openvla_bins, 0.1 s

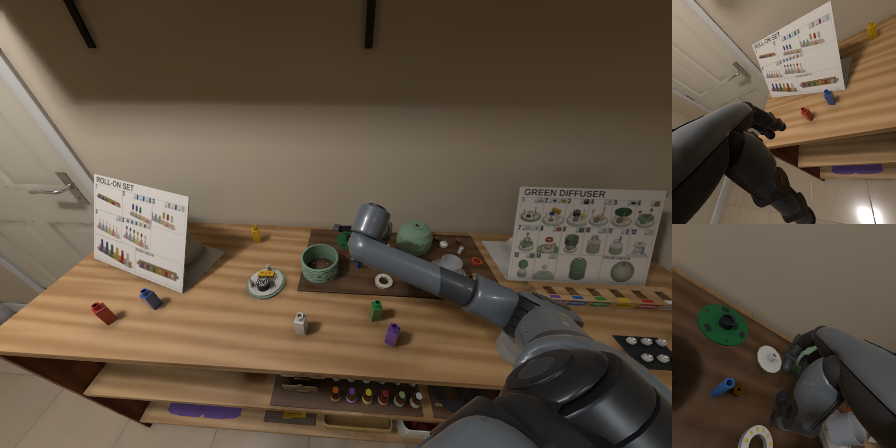R 126 74 721, 12 76 63, 36 -63 69, 11, tips 17 27 107, 26 66 109, 6 44 75, -13 40 66. L -548 207 255, -1 79 61, 43 56 -71, 96, tips 17 13 122, 29 -106 123, 6 -107 125, -18 -107 121. Base. Head -25 38. Camera 611, 0 -79 -62

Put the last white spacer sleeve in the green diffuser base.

147 126 131 128 130 134 30 128 128 128 128 128 128 128 128 128 128 128 128 128 128 128 128 128 128 255 128 128 128 128 128 128 128 128 128 128 128 128 128 128 128 128 128
